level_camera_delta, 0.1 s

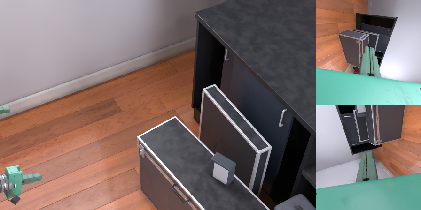R -444 1557 1112, 82 35 45, -23 93 -29, 0. L -635 1556 1463, 81 38 44, 39 -92 5, 0. Base. Camera 2257, 0 72 69, 100 0 0

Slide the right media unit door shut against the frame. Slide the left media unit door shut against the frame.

R502499501500500500501 L502499501500500500501 B516498500
